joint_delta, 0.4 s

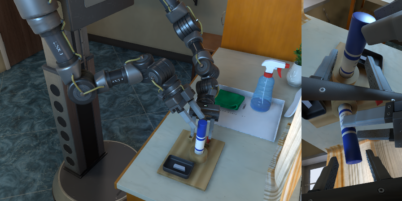R joints 12 -5 -46 96 60 -60 -18, 550 -56 184, 71 1 -70, -2 100 0, 52. L joints 37 15 -69 59 -19 15 -149, 564 -36 113, 31 -88 -36, -94 -34 0, 52. Torso joints 846. Base. Camera 846 -818 827, -44 69 -57, 84 54 0

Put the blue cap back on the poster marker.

R491562511589529444462538 L472622525664485464530537 B500500500
